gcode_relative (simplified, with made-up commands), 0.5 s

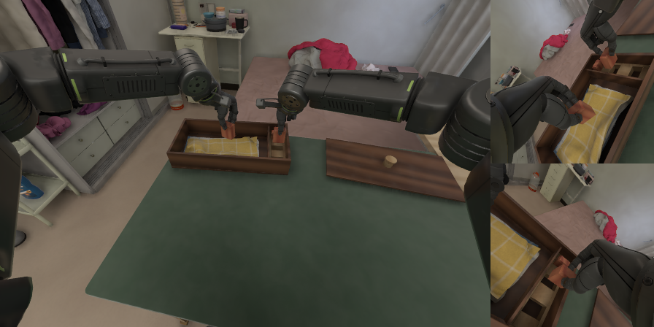R 651 -52 108, -1 0 -100, 100 0 -1, 9, tips 13 23 104, 13 51 105, 6 38 53, -8 35 47, -18 35 43. L 619 103 137, 0 0 -100, -91 42 0, 15, tips 12 -25 104, 19 -53 105, 5 -53 105, -9 -36 47, -18 -36 42. Base. Camera 135 8 480, 69 6 -72, 9 -100 0

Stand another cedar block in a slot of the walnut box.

T1 G91 G1 X0.2 Y0.4 Z-25.7 A0.0 B0.0 C0.0 S0.0
T2 G91 G1 X0.0 Y0.0 Z0.0 A0.0 B0.0 C0.0 S0.8
